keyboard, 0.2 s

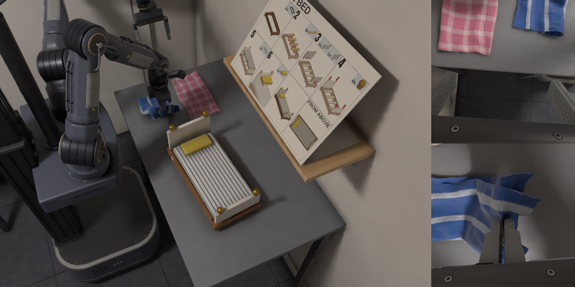R -193 1157 1022, 0 100 0, 41 0 -91, 3. L -239 1084 1320, 19 88 -43, -91 0 -41, 110. Base. Camera 2019, 1 81 59, 100 -1 0

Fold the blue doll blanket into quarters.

R> r10 s1 x3
